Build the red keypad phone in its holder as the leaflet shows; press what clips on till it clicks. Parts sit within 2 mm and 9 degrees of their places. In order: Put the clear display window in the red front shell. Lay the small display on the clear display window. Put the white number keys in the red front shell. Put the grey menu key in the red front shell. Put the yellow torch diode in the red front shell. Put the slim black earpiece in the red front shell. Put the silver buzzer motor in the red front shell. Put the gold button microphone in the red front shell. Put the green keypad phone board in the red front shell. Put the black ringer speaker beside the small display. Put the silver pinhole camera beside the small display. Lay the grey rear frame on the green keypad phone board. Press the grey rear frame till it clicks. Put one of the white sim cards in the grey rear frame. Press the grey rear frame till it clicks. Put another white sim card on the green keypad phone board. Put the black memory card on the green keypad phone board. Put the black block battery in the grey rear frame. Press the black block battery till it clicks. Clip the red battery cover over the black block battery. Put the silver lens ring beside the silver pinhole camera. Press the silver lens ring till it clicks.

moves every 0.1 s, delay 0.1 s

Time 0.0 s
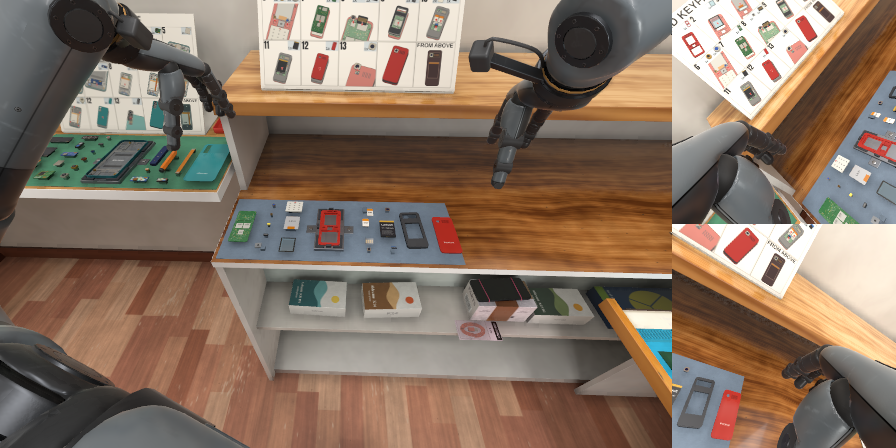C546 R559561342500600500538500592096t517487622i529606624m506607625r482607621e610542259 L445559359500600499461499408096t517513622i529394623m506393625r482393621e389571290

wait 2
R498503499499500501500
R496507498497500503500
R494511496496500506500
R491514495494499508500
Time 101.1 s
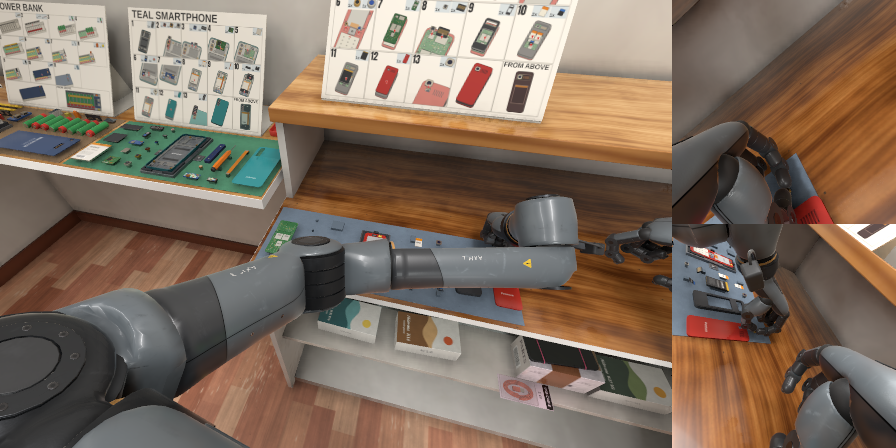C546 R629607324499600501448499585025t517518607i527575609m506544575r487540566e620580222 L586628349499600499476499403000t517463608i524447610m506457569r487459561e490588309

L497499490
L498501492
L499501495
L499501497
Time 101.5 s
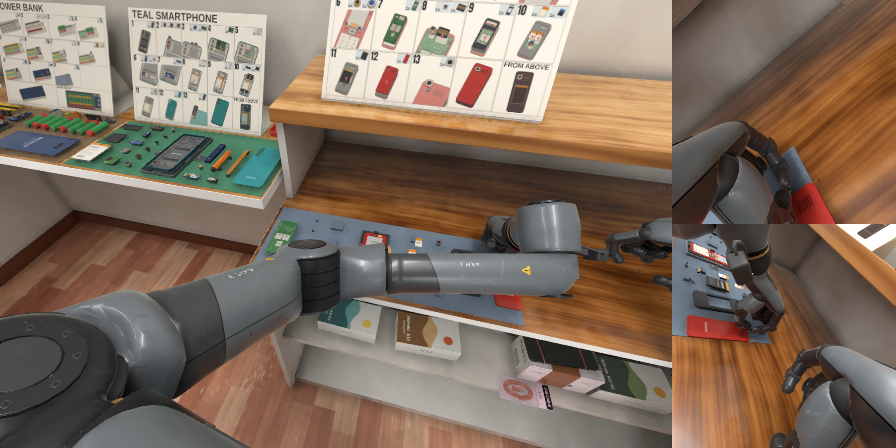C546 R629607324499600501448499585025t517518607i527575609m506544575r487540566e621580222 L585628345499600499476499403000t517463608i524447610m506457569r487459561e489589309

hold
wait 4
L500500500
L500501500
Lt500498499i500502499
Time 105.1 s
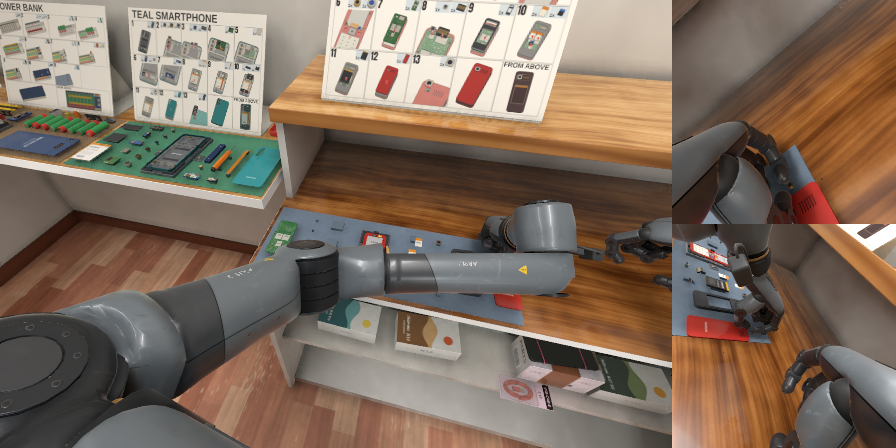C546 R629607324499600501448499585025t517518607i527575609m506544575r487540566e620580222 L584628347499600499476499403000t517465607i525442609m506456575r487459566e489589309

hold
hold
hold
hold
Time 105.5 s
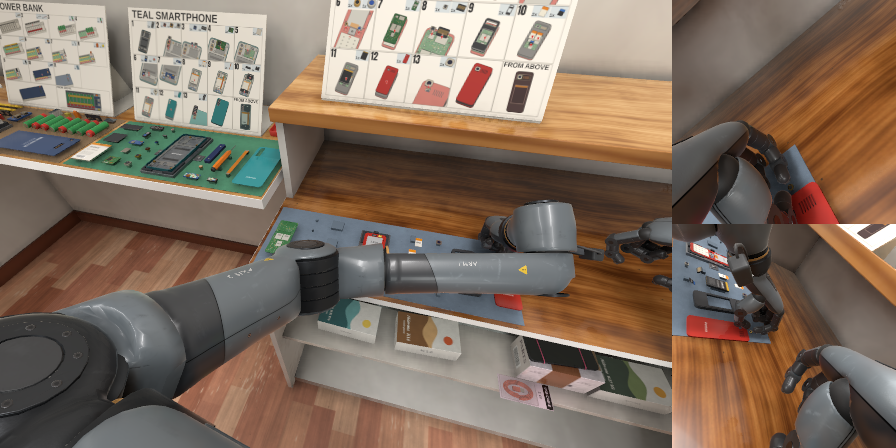C546 R629607324499600501448499585025t517518607i527575609m506544575r487540566e620580222 L584628347499600499476499403000t517465607i525442609m506456575r487459566e489589309

hold
hold
hold
hold
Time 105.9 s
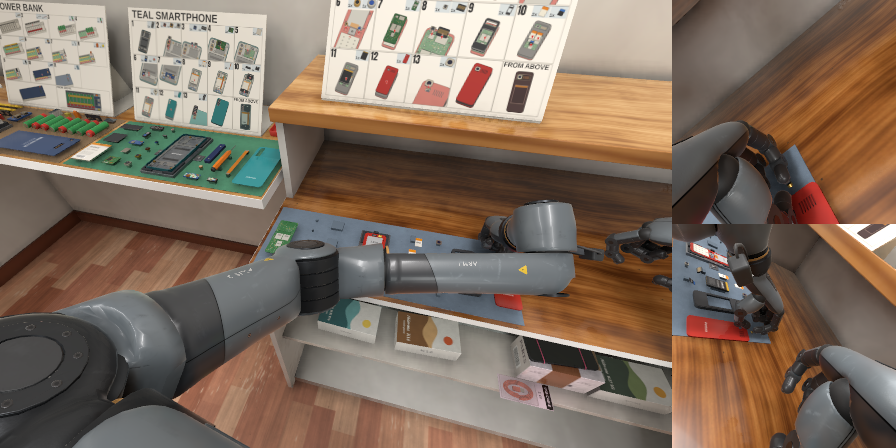C546 R629607324499600501448499585025t517518607i527575609m506544575r487540566e620580222 L584628347499600499476499403000t517465607i525442609m506456575r487459566e489589309

hold
hold
hold
hold
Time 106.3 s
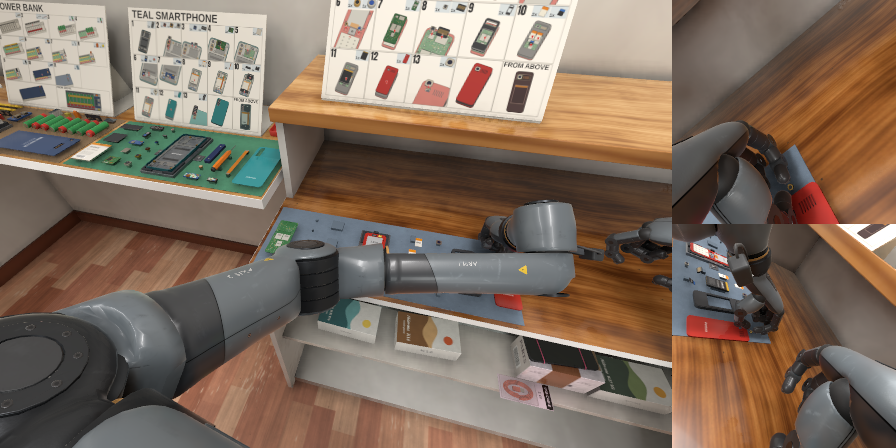C546 R629607324499600501448499585025t517518607i527575609m506544575r487540566e620580222 L584628347499600499476499403000t517465607i525442609m506456575r487459566e489589309

hold
hold
hold
hold
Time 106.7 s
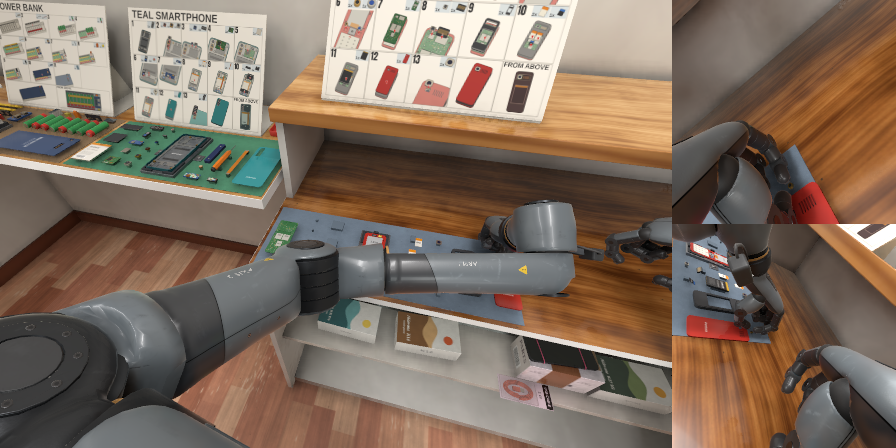C546 R629607324499600501448499585025t517518607i527575609m506544575r487540566e620580222 L584628347499600499476499403000t517465607i525442609m506456575r487459566e489589309

hold
hold
hold
hold
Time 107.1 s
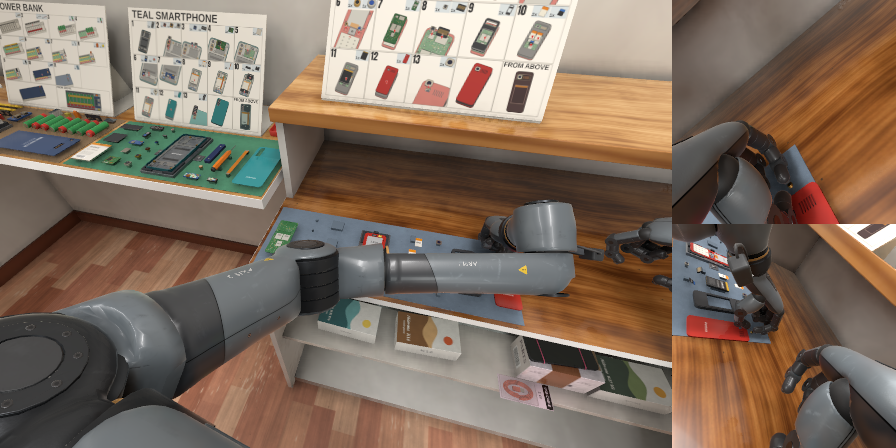C546 R629607324499600501448499585025t517518607i527575609m506544575r487540566e620580222 L584628347499600499476499403000t517465607i525442609m506456575r487459566e489589309

hold
hold
hold
hold
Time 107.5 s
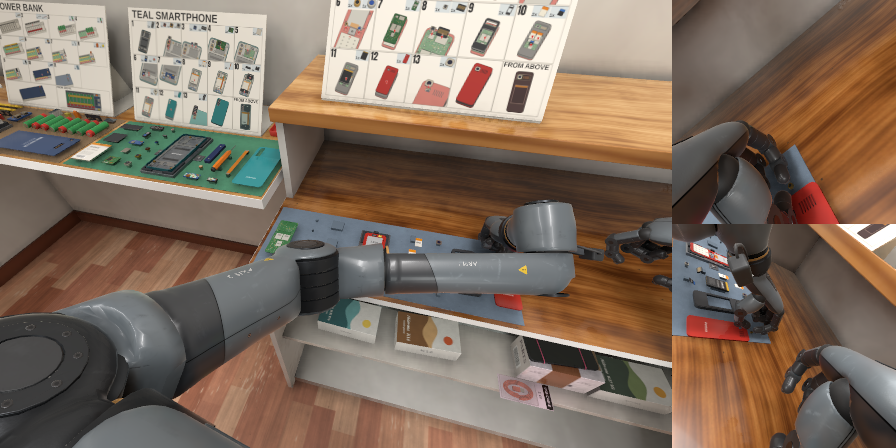C546 R629607324499600501448499585025t517518607i527575609m506544575r487540566e620580222 L584628347499600499476499403000t517465607i525442609m506456575r487459566e489589309

hold
hold
hold
hold
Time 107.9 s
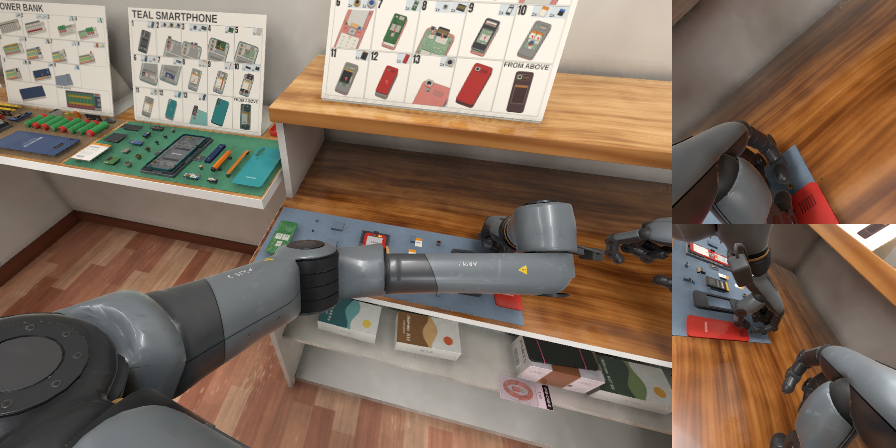C546 R629607324499600501448499585025t517518607i527575609m506544575r487540566e620580222 L584628347499600499476499403000t517465607i525442609m506456575r487459566e489589309

hold
hold
hold
hold
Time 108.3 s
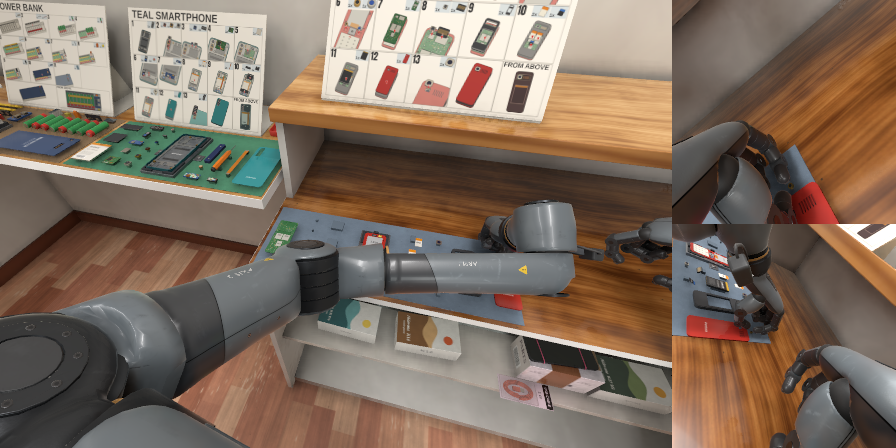C546 R629607324499600501448499585025t517518607i527575609m506544575r487540566e620580222 L584628347499600499476499403000t517465607i525442609m506456575r487459566e489589309

hold
hold
hold
hold
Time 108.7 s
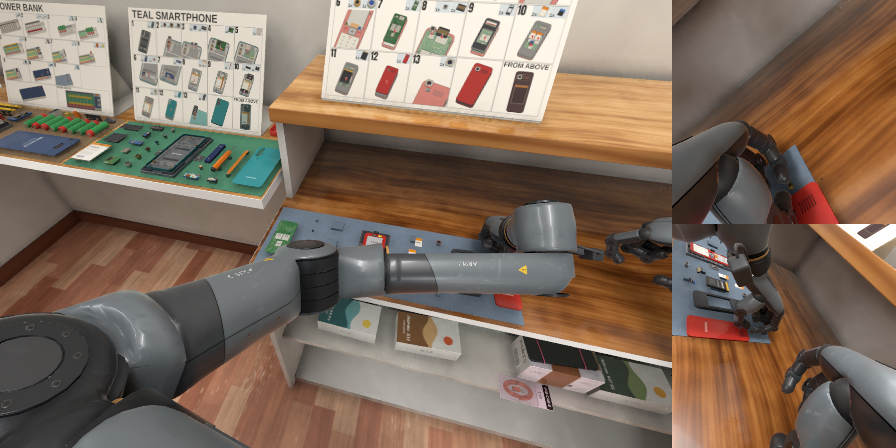C546 R629607324499600501448499585025t517518607i527575609m506544575r487540566e620580222 L584628347499600499476499403000t517465607i525442609m506456575r487459566e489589309

hold
hold
hold
hold
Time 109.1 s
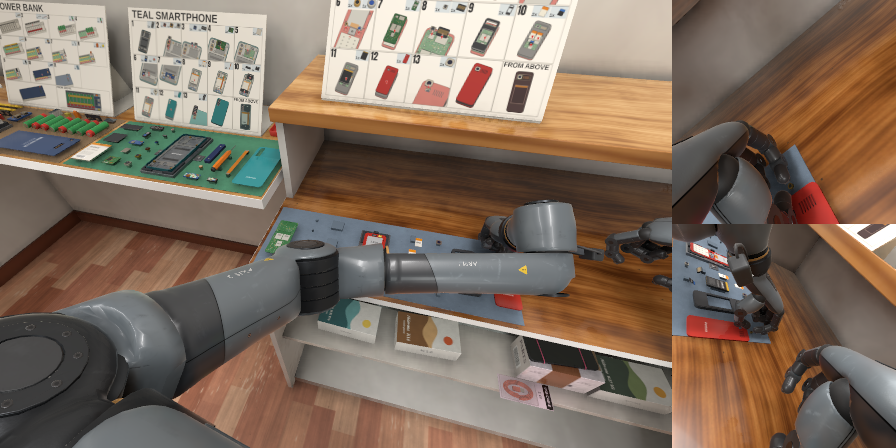C546 R629607324499600501448499585025t517518607i527575609m506544575r487540566e620580222 L584628347499600499476499403000t517465607i525442609m506456575r487459566e489589309

hold
hold
hold
hold
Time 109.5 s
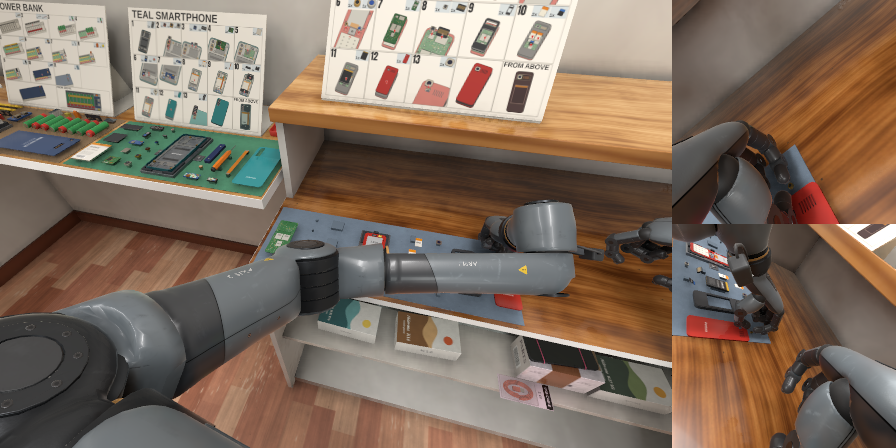C546 R629607324499600501448499585025t517518607i527575609m506544575r487540566e620580222 L584628347499600499476499403000t517465607i525442609m506456575r487459566e489589309

hold
hold
hold
hold
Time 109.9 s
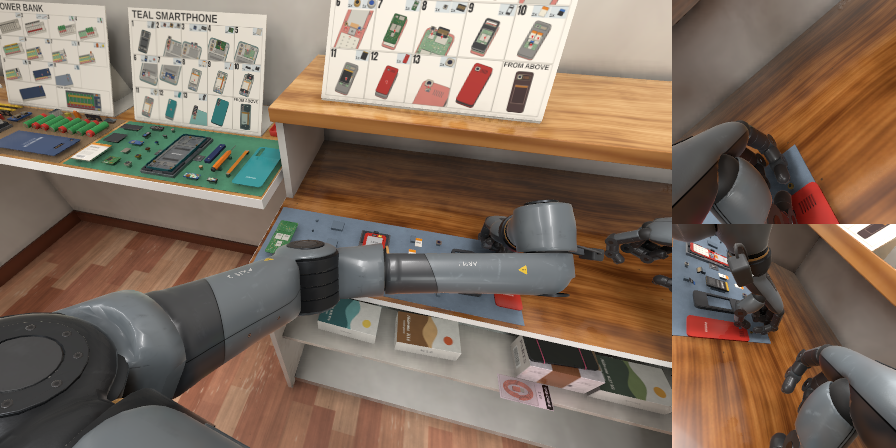C546 R629607324499600501448499585025t517518607i527575609m506544575r487540566e620580222 L584628347499600499476499403000t517465607i525442609m506456575r487459566e489589309

hold
hold
hold
hold
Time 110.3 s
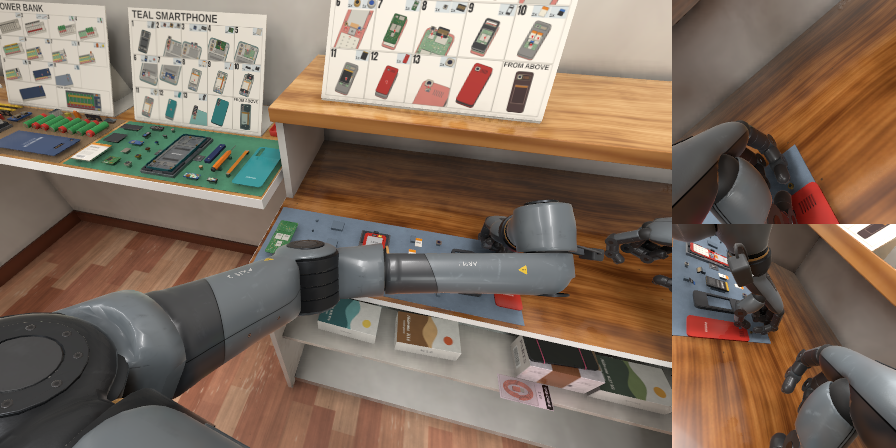C546 R629607324499600501448499585025t517518607i527575609m506544575r487540566e620580222 L584628347499600499476499403000t517465607i525442609m506456575r487459566e489589309

hold
hold
L500499500
L500494500e499495504
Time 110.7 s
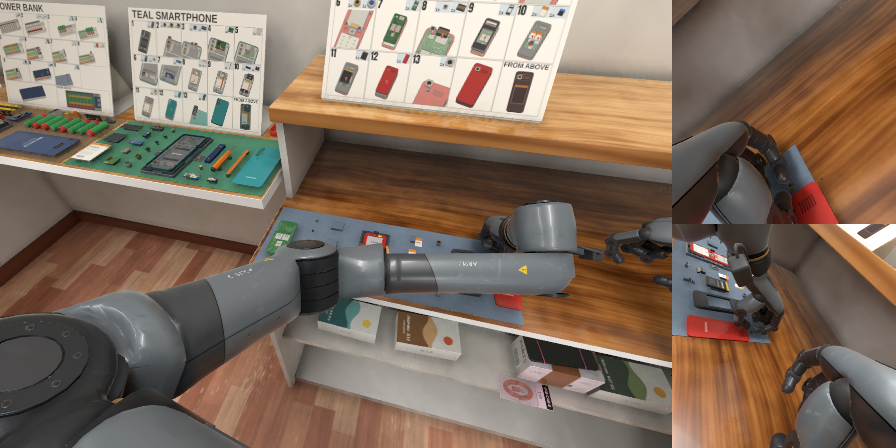C546 R629607324499600501448499585025t517518607i527575609m506544575r487540566e620580222 L584628347499600499476499403000t517465607i525442609m506456575r487459566e489589309

L500489500500501500500
L500490500500508500500
L501495500500516500500t500501500i500498500
L501499501500523500500
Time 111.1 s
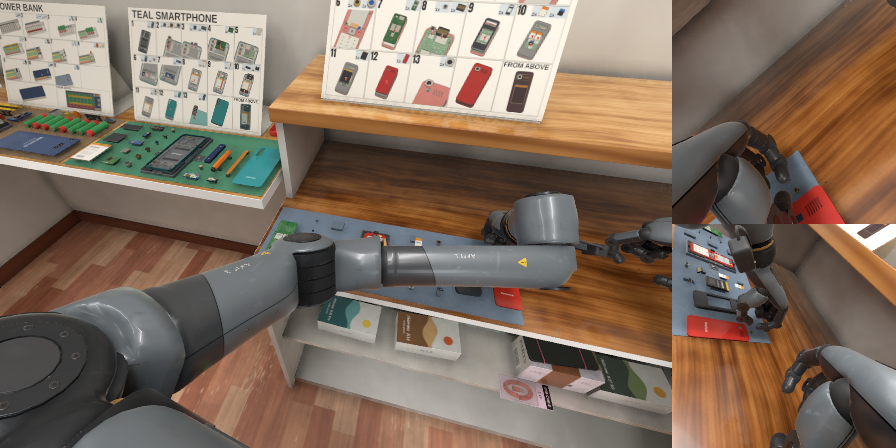C546 R629607324499600501448499585025t517518607i527575609m506544575r487540566e620580222 L584625347499600499465499406000t517465607i525442609m506456575r487459566e486588312

L502499501500529500500i500499500
L502499501500531500500
L502499501500531499500
L502499501499531499500
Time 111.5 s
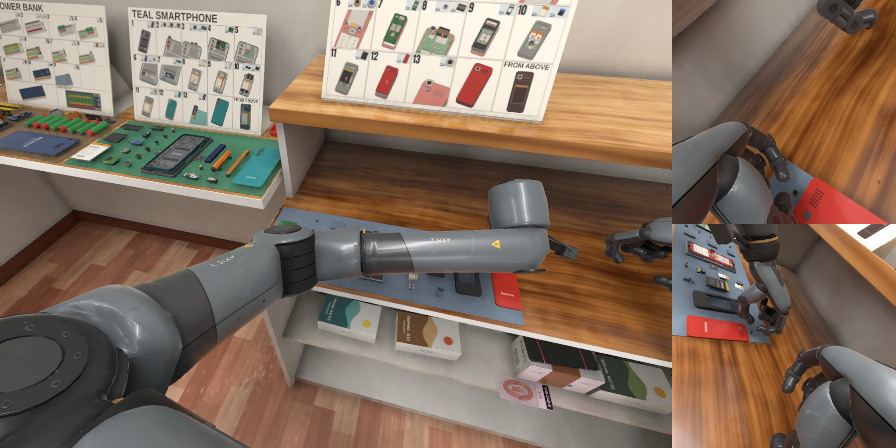C546 R629607324499600501448499585025t517518607i527575609m506544575r487540566e621580222 L585625347499600500428499431001t517466607i525441609m506456575r487459566e479587316

L501499501499532500500
L502499501500532500500e494487509
L502499502500530499500
L502500502500526499500
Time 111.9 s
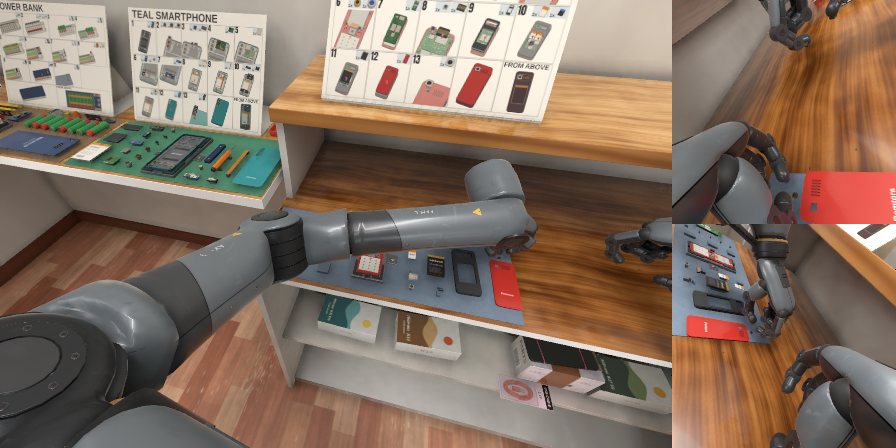C546 R629607324500600501448499585025t517518607i527575609m506544575r487540566e620580222 L586625347499600500404499471001t517466607i525441609m506456575r487459566e476583319

L501500501499520500500
L501502500499511500500
L500504500500504500500
hold
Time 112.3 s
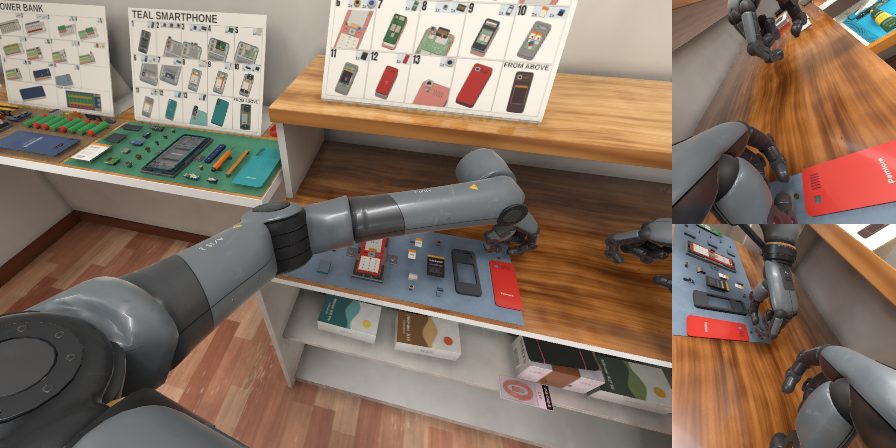C546 R629607324499600501448499585025t517518607i527575609m506544575r487540566e620580222 L587626348500600500401500490001t517466607i525441609m506456575r487459566e478581319

hold
hold
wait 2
L500504499
L500508499
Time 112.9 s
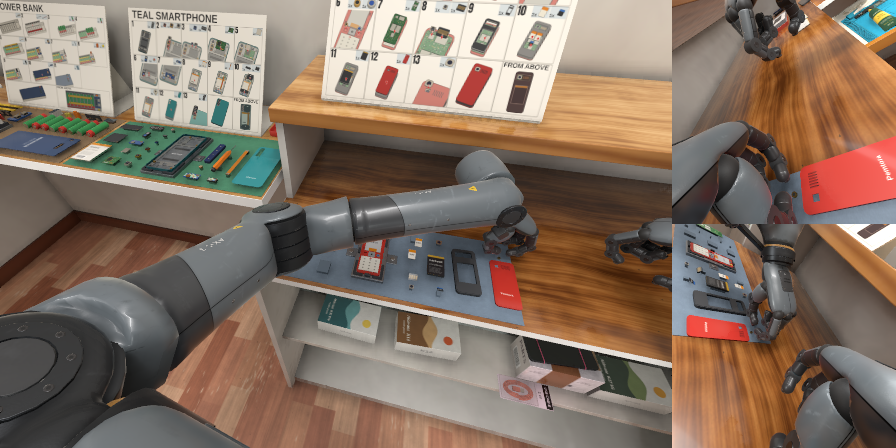C546 R629607324499600501448499585025t517518607i527575609m506544575r487540566e620580222 L587626348499600500401499490001t517466607i525441609m506456575r487459566e478581319

L500508500
L500506500
hold
hold
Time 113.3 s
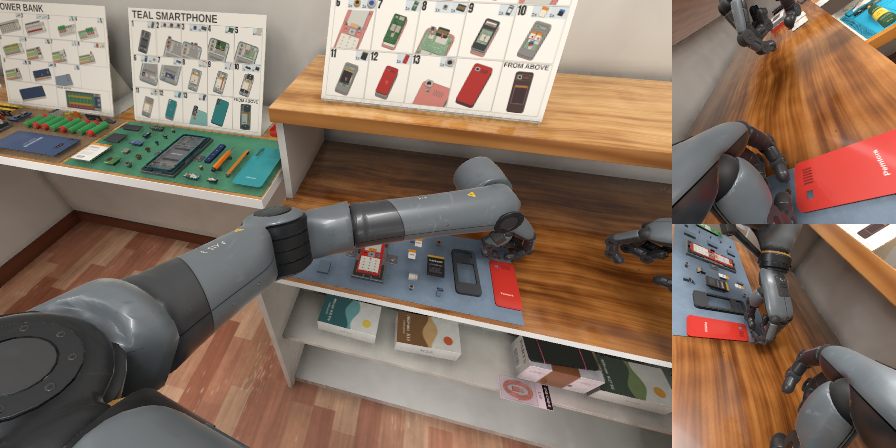C546 R629607324499600501448499585025t517518607i527575609m506544575r487540566e620580222 L587629347499600500401499490001t517466607i525441609m506456575r487459566e478582319

Lt500497500i500502500
Lt500495500i499505500
hold
Lt500496500i499505500
Lt500497500i499505500
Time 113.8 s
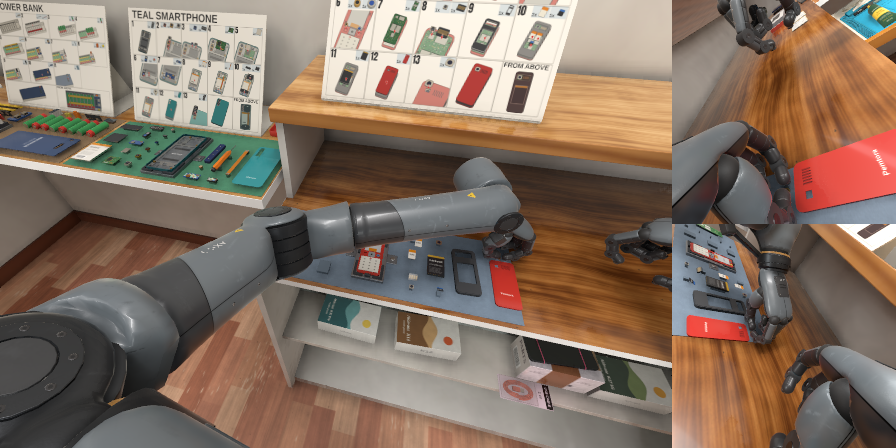C546 R629607324499600501448499585025t517518607i527575609m506544575r487540566e620580222 L587629347499600500401499490000t517462607i525445609m506456575r487459566e478582319

Lt500501499i500501499
Lt501499499i500502498m500500498r500500498
Lt501498498m500500497r500500497
Lt501496499i500503499
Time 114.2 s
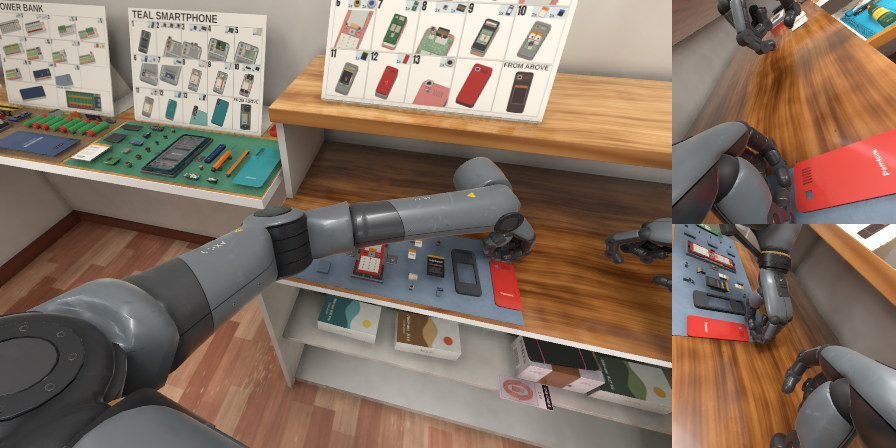C546 R629607324499600501448499585025t517518607i527575609m506544575r487540566e620580222 L587629347499600500401499490000t517463607i525446609m506456574r487459565e478582319

Lm500500497r500500497
Lm500500497
Lm500500497r500499498
Lm500500497
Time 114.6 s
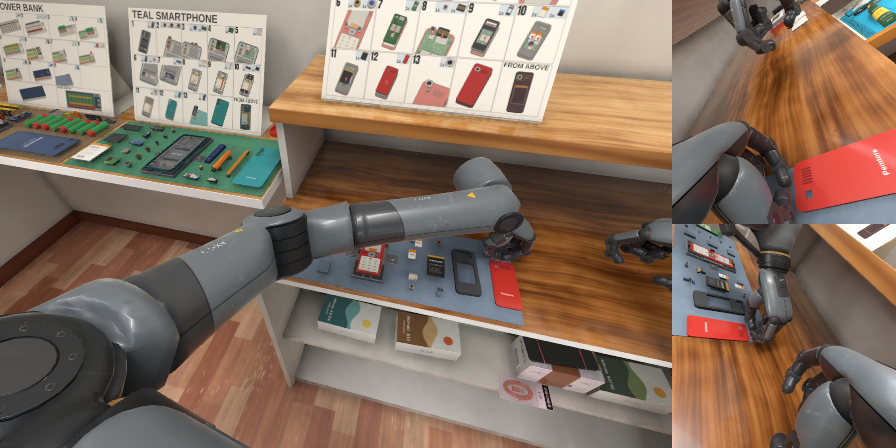C546 R629607324499600501448499585025t517518607i527575609m506544575r487540566e620580222 L587629347499600500401499490000t517462608i525446609m506456570r487459562e478582319

L500499500
L500495500
L500490500
L500488500
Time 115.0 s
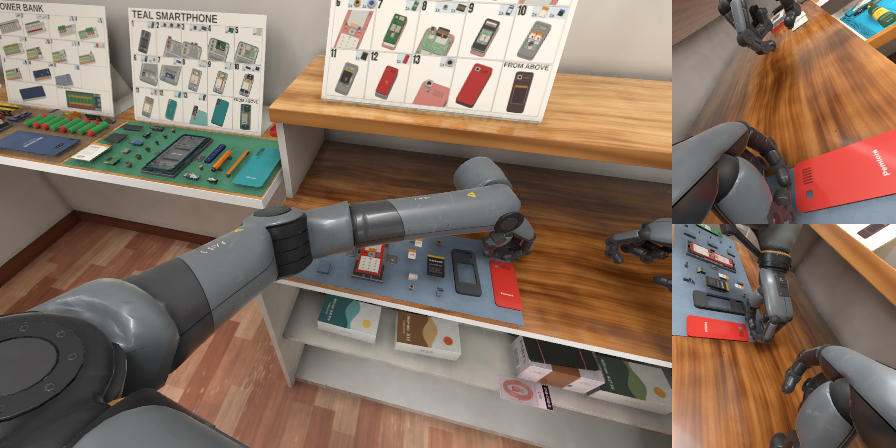C546 R629607324499600501448499585025t517518607i527575609m506544575r487540566e620580222 L587628347499600500401499490000t517462608i525446609m506456568r487459561e478582319

L498488500500499500500
L488490500500496500500
L476492501500492500500
L464494501499488500500
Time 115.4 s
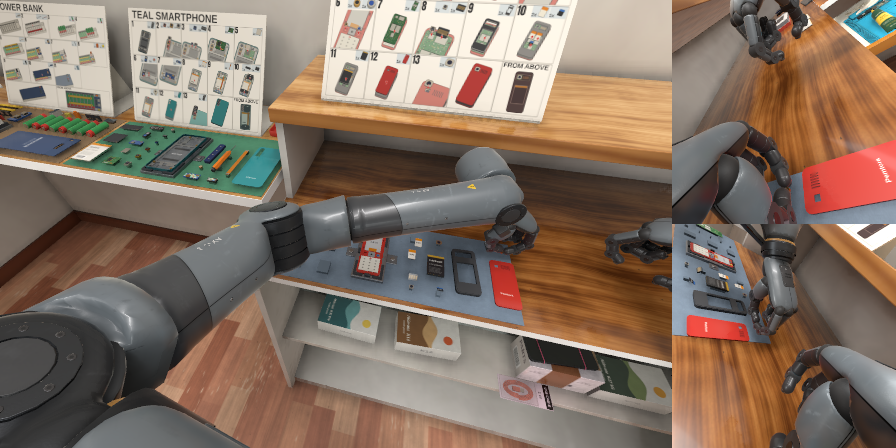C546 R629607324499600501448499585025t517518607i527575609m506544575r487540566e620580222 L583623348499600500401499485000t517462608i525446609m506456568r487458561e472582321

L456496500499485500500
L453498500500484500500
L453498501500484500500e455509499
L453498501499484501500
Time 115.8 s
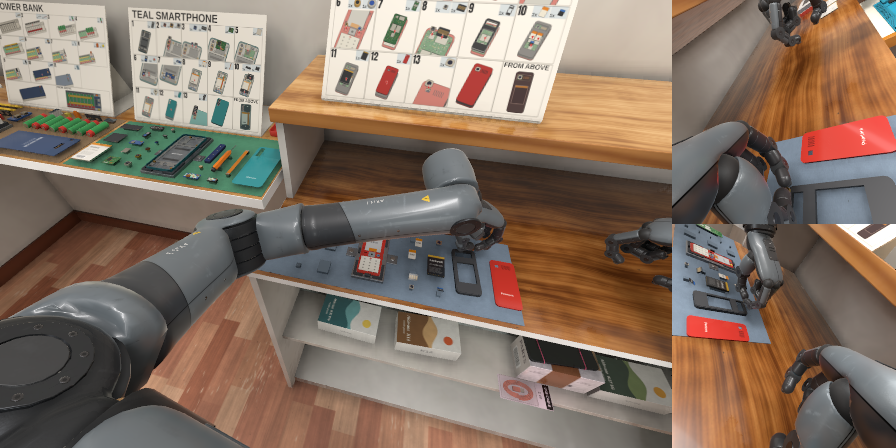C546 R629607324499600501448499585025t517518607i527575609m506544575r487540566e621580222 L565621348500600500407500464000t517462608i525446609m506456568r487458561e453588321

L453500500499484501500
L454501500499484501500
L453501501499484501500
L453502501500484501500
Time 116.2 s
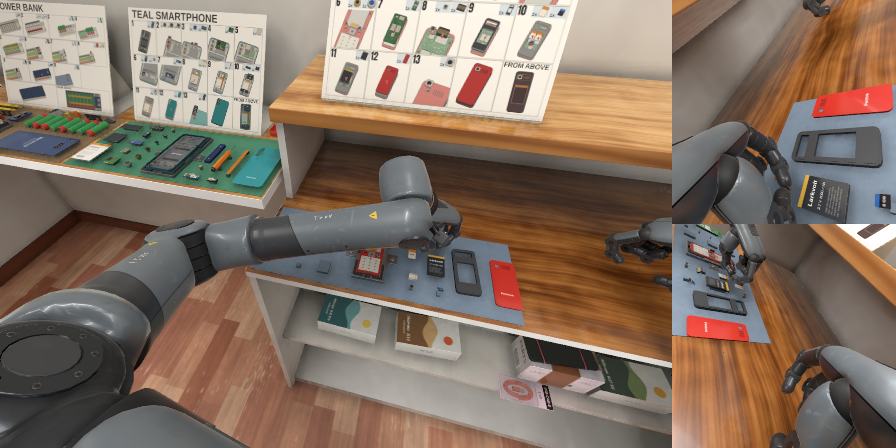C546 R629607324499600501448499585025t517518607i527575609m506544575r487540566e621580222 L545621348500600499418500443000t517462608i525446609m506456568r487458561e435591317

L453503501500484501500
L453503501500484500500
L454504501499484500500
L460505501499487501500e469496485
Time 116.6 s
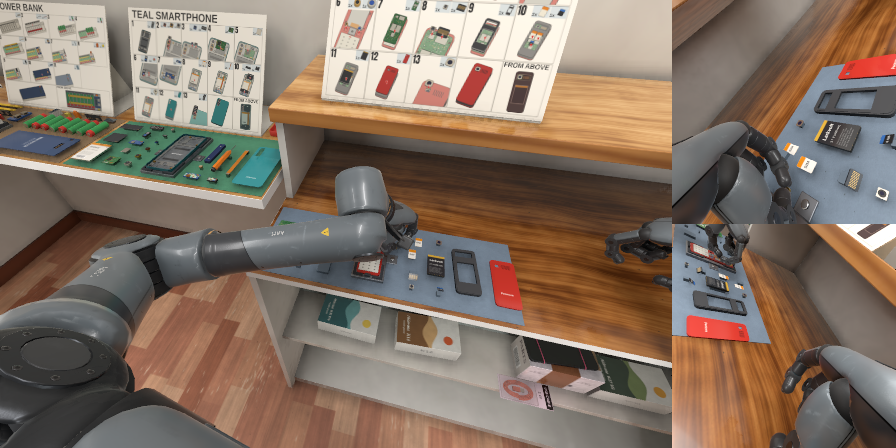C546 R629607324499600501448499585025t517518607i527575609m506544575r487540566e621580222 L524622348501600499434500425000t517462608i525446609m506456568r487458561e419592310

L470505501500490501500e478495489
L484505501500494501500
L495506500
R501500499
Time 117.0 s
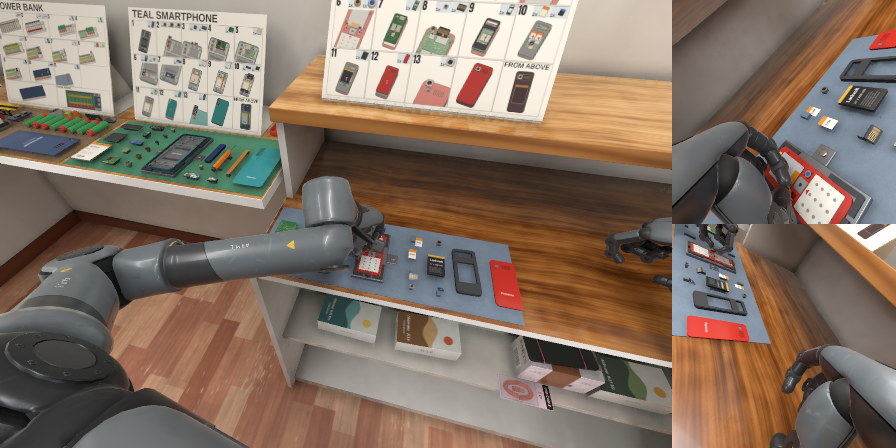C546 R629607324499600501448499585025t517518607i527575609m506544575r487540566e621580222 L514624349500600499444499417000t517462608i525446609m506456568r487458561e413591307

hold
R499500500 L500500500
hold
hold
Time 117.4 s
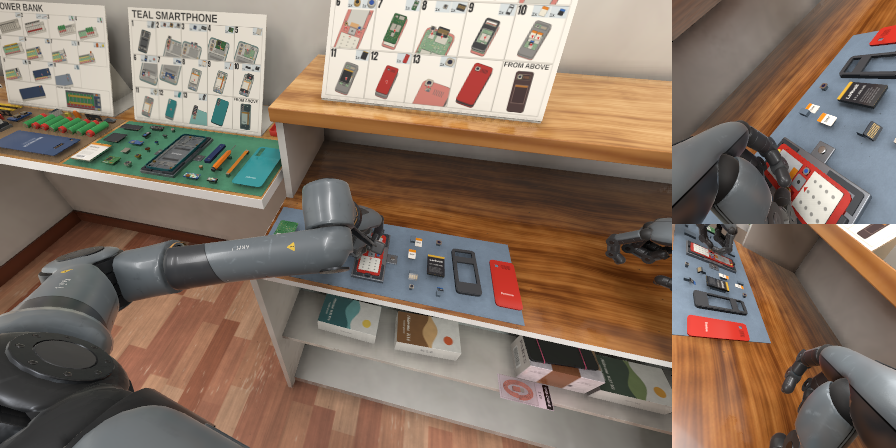C546 R629607324499600501448499585025t517518607i527575609m506544575r487540566e621580222 L514624349500600499444499417000t517462608i525446609m506456568r487458561e413591307

hold
L500500500
L500501500499500500500
hold
L500501500t500498499i500503498
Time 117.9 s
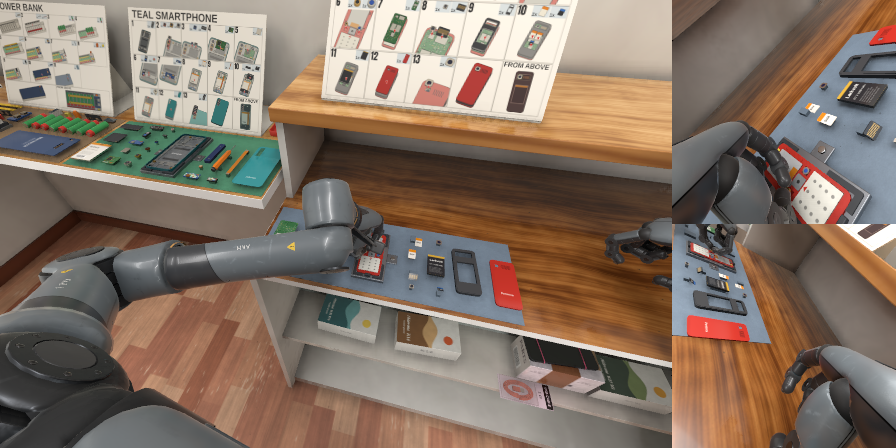C546 R629607324500600501448499585025t517518607i527575609m506544575r487540566e621580222 L514625349500600498444498417000t517462608i525446609m506456568r487458561e413591307

L500501500t500499500i500501500
Lt500501500i500499500
Lt500502500i500498500
Lt500503500i500497500
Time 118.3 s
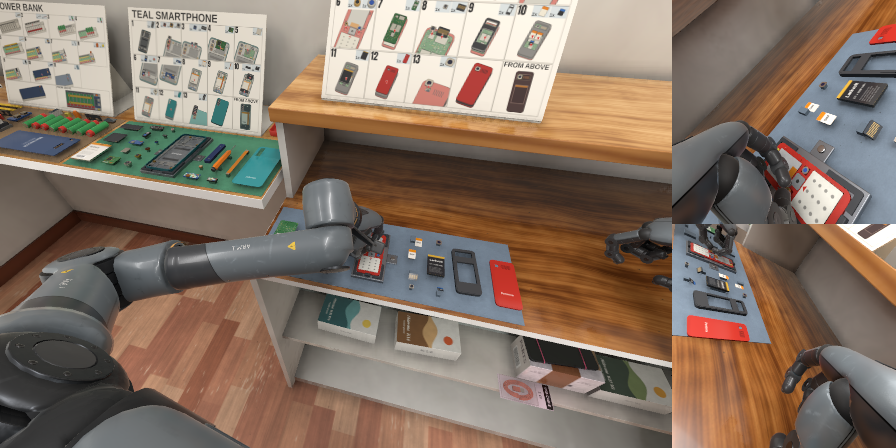C546 R629607324499600501448499585025t517518607i527575609m506544575r487540566e621580222 L514625349500600498444498417000t517462608i525446610m506456568r487458561e413591307

Lt500502500i500497500m500500503r500501502
Lm500501505r500501504
Lm500500505r500501504
Lm500500504r500500503
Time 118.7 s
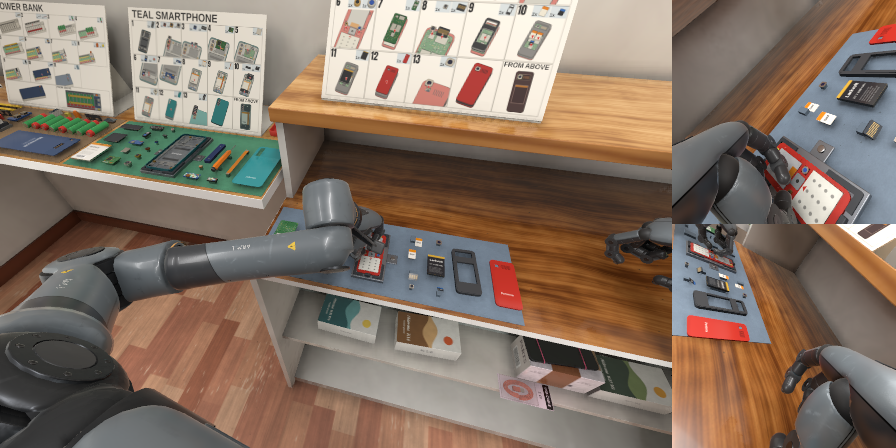C546 R629607324499600501448499585025t517518607i527575609m506544575r487540566e621580222 L514625349500600498444498417000t517464608i525443609m506456571r487460564e413591307

Lr500500502
hold
L499499500m500500501
L499495500
L498490500500501500500
